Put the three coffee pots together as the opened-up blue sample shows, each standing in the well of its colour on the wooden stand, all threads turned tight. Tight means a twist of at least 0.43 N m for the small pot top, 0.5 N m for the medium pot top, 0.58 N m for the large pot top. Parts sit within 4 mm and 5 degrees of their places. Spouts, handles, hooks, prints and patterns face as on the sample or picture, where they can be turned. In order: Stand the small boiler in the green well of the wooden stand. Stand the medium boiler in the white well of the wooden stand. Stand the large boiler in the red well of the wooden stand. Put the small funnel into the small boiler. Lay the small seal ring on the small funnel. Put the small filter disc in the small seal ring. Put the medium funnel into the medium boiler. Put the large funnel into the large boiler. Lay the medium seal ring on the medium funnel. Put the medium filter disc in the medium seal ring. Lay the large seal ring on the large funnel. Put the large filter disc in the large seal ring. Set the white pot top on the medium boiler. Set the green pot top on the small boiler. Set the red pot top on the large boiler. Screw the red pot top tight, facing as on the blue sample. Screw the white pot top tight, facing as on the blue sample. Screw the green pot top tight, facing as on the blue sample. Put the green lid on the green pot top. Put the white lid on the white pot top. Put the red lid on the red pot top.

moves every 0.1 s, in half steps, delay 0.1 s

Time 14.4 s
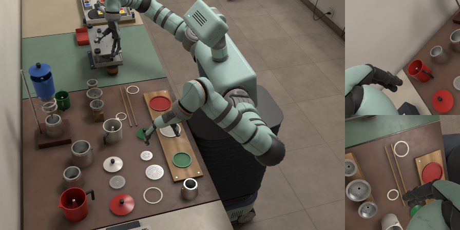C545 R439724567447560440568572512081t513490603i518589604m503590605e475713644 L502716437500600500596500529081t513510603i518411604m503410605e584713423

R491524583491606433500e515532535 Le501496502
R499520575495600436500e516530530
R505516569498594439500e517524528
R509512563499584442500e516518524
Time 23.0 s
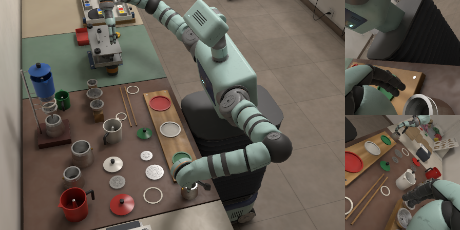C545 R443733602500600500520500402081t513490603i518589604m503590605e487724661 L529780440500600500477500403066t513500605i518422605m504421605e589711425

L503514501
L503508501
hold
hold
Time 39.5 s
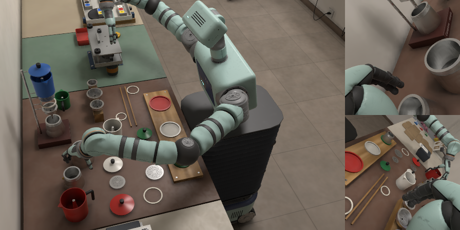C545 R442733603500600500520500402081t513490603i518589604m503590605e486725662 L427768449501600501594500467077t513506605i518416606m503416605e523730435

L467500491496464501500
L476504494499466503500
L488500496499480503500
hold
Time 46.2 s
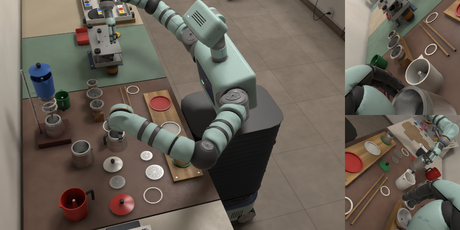C545 R443733603500600500520500402081t513490603i518589604m503590605e487725662 L462758478499600500546500411053t513494604i518429606m504429605e536725427

L583516560501536497500e512508493
L584516562502538499500e507510495
L582518563502538499500
L582516563499536498500
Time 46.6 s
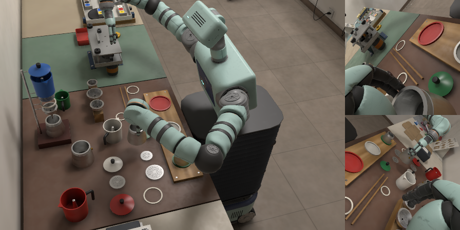C545 R443733603500600500520500402081t513490603i518589604m503590605e486725661 L479763491499600500519500402053t513494604i518429606m504429605e540726425

L584518562499536498500
L584518562502536499500
L578518558502536499500
L571516552499536498500
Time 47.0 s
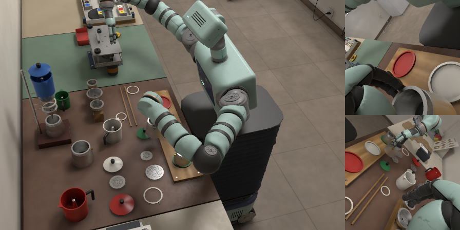C545 R443733603500600500520500402081t513490603i518589604m503590605e486725661 L497767505499600500492500400053t513494605i518429606m504429605e538728425

L560512544499536498500
L545512534502536499500
L530508523502528499500
L516502509
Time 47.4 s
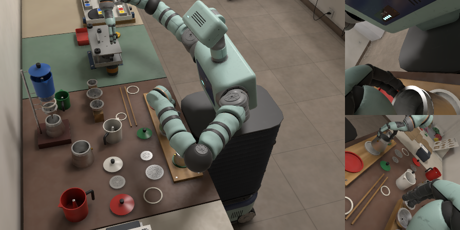C545 R443733603500600500520500402081t513490603i518589604m503590605e486725661 L510770514499600500465499406053t513494605i518429606m504429605e531731429

hold
hold
L502496499
hold
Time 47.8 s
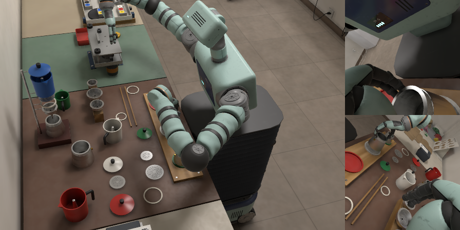C545 R443733603500600500520500402081t513490603i518589604m503590605e486725661 L511771515500600500460500408053t513494605i518429606m504429605e530731430

L503496501500502500500
L500498500
L500498500500500500500
hold
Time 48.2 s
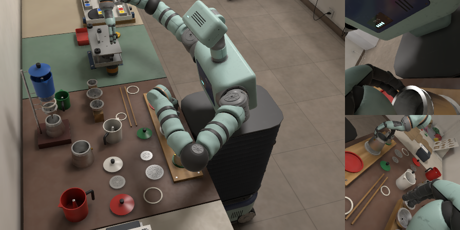C545 R442733603500600500520500402081t513490603i518589604m503590605e486725661 L511771516500600500459500409053t513494605i518429606m504429605e529731430

hold
L503508501
L503520503
L503518501
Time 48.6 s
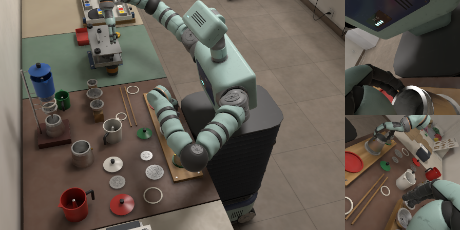C545 R443733603500600500520500402081t513490603i518589604m503590605e486725661 L511773516500600500459500409053t513494605i518429606m504429605e529732430

L502512499
L504508499
L504504499
hold
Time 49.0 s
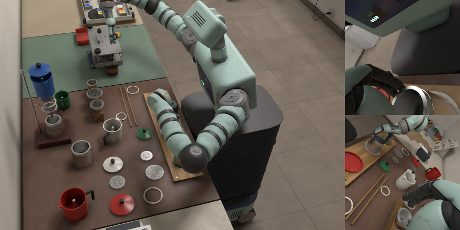C545 R442733603500600500520500402081t513490603i518589604m503590605e486725661 L511776516500600500459500409053t513494605i518429606m504429605e529734430

L503498501
hold
hold
Lt502479498i499513499m500508499
Lt501493500i500504500m500503500
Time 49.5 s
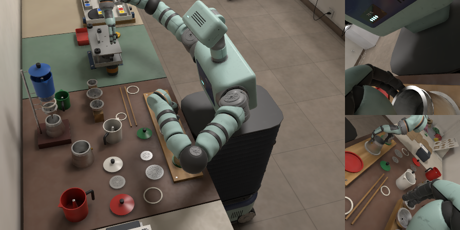C545 R442733603500600500520500402081t513490603i518589604m503590605e486725661 L511777516500600500459500409053t513494605i518429606m504429605e529734430

L502494499t500501500i500499500m500499500
Li500499500m500498500
L502494499t499501500i500498500m500498500
L504492499t500502500i500498500m500498500
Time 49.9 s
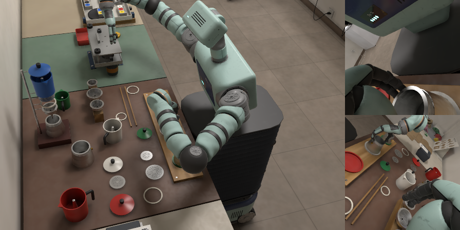C545 R443733603500600500520500402081t513490603i518589604m503590605e486725661 L511776516500600500459500409057t514497604i518427606m503428605e529734430

L504486499t500505500i500494500m500495500
L502478499t500509500i500489500m500489500
L502468499t499507500i500491500
L499460498500498500500t499501500i500499500m500497500
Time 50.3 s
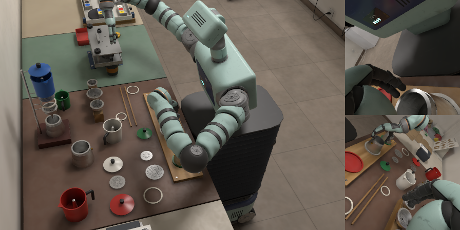C545 R443733603500600500520500402081t513490603i518589604m503590605e486725661 L511774516500600500459500409068t514502605i518420606m503422605e529733430

L481464490502484499500t500503499i500497499m500495500
L457474478500470500500t500506499i500494499m500493500
L437486469500464500500
L423494461500464500500
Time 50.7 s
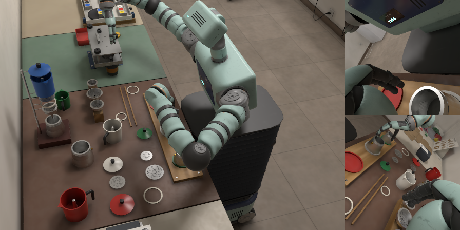C545 R443733603500600500520500402081t513490603i518589604m503590605e486725661 L506767514500600500470500405080t513507604i518414605m503414605e531729429

L415498457500464500500m500499500
L413498456499464503500
L413498456499464503500e493494505
L413498456499464503500
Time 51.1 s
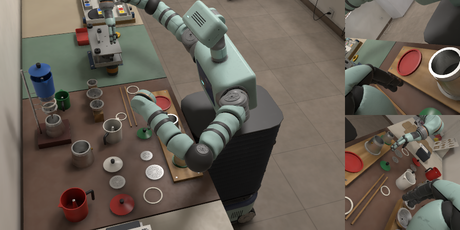C545 R442733603500600500520500402081t513490603i518589604m503590605e486725661 L487766505501600500498501400081t513511603i518413605m503410605e533729428

L413498456499464503500
L413498456498462501500
L411498457498462501500
L411498459499464503500
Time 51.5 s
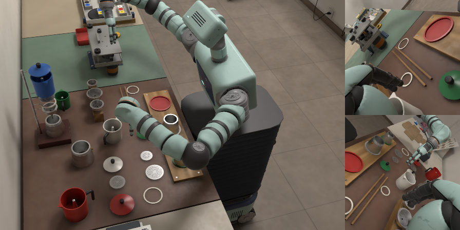C545 R443733603500600500520500402081t513490603i518589604m503590605e486725661 L467766495501600500525500403081t513511603i518413605m503410605e529729430

L411498459499464503500
L411498457499464503500
L413498456499464503500
L416500459499462503500
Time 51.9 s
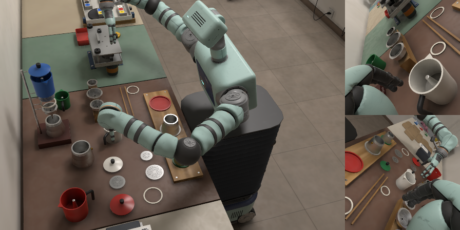C545 R443733603500600500520500402081t513490603i518589604m503590605e486725661 L447766486501600500551500414081t513511603i518412605m503410605e523729435

L422498464499462503500
L431498466499464503500
L445498474499464503500
L461498481497466503500
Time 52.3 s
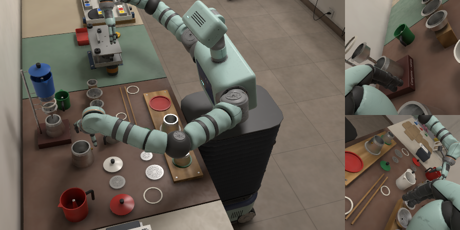C545 R442733603500600500520500402081t513490603i518589604m503590605e486725662 L429766478501600501573500431081t513511603i518412605m503410605e515729442

L481498490499480503500
L497496497498492501500
L502496499498498501500
hold
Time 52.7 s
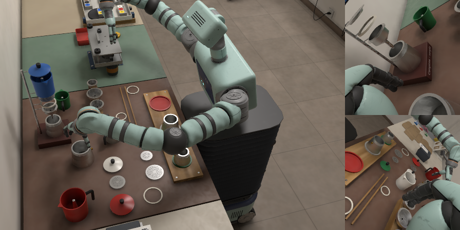C545 R443733603500600500520500402081t513490603i518589604m503590605e487725662 L423766475500600500583500444081t513511603i518412605m503410605e513729445

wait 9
L504498500
hold
hold
L504496499
hold
hold
Lt500497501i500501500m500503500
hold
